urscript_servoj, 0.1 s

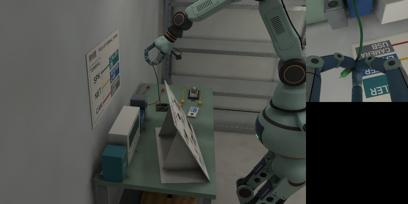R joints 8 17 100 28 25 -81, 616 -43 331, 58 10 -81, 49 75 44, 2, tips 0 -12 133, 3 3 133, -9 5 132. Torso joints 297. Base. Camera 378 1297 797, 15 -89 -44, -99 -17 1
servoj([0.1454, 0.3021, 1.7388, 0.4859, 0.4338, -1.4099])
rq_move(251)
set_thumb([0.000, -0.012, 0.133])
set_index([0.003, 0.003, 0.133])
set_middle([-0.009, 0.005, 0.132])
set_torso([0.297])
set_base([0.000, 0.000, 0.0000])

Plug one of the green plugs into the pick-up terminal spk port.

servoj([0.1411, 0.2912, 1.7393, 0.4565, 0.4376, -1.3993])
rq_move(255)
set_thumb([0.000, -0.009, 0.131])
set_index([-0.002, -0.001, 0.129])
set_middle([-0.006, 0.003, 0.130])
